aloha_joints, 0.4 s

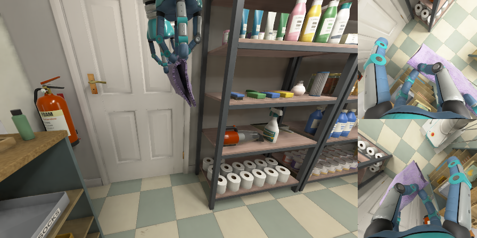R joints 117 29 -87 77 -62 88 157, 455 -10 242, 1 -2 -100, -5 100 -2, 3, tips 0 -5 121, 76 0 122, 0 11 121, -83 0 119. L joints 104 20 -70 42 -91 83 -43, 640 34 246, 31 -14 -94, 2 -99 15, 1, tips 0 9 122, 75 0 122, 0 -5 119, -75 0 122. Torso joints 435. Base. Head -1 20. Camera 171 -3 208, 94 -2 -34, -2 -100 0
[1.814, 0.355, -1.213, 0.738, -1.590, 1.445, -0.753, 0.01, 0.000, 0.009, 0.122, 0.075, 0.000, 0.122, 0.000, -0.005, 0.119, -0.075, 0.000, 0.122, 2.041, 0.505, -1.523, 1.342, -1.077, 1.531, 2.734, 0.02, 0.000, -0.005, 0.121, 0.076, 0.000, 0.122, 0.000, 0.011, 0.121, -0.083, 0.000, 0.119, 0.435, 0.000, 0.000, 0.000, -0.019, 0.349]

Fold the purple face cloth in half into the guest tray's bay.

[1.811, 0.363, -1.215, 0.750, -1.593, 1.443, -0.740, 0.00, 0.000, -0.003, 0.114, 0.076, 0.000, 0.122, 0.000, 0.010, 0.110, -0.075, 0.000, 0.122, 2.042, 0.500, -1.522, 1.336, -1.076, 1.534, 2.734, 0.00, 0.000, 0.007, 0.113, 0.076, 0.000, 0.122, 0.000, -0.006, 0.110, -0.085, 0.000, 0.117, 0.435, 0.048, 0.000, 0.000, -0.020, 0.349]
